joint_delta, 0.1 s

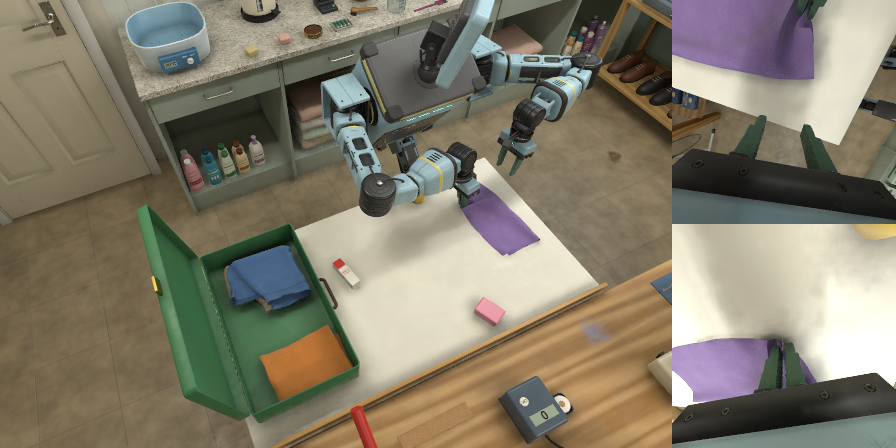R joints 121 16 -94 118 -105 80 9, 406 24 16, 16 15 -98, -98 -6 -17, 6. L joints 131 60 -91 138 -86 81 -6, 381 198 79, 9 -15 -98, -99 -11 -7, 49. Torso joints 318. Base. Camera 1108 -740 1240, -54 23 -81, 43 90 -3

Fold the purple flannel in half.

R500499495501486498503499 B500500500
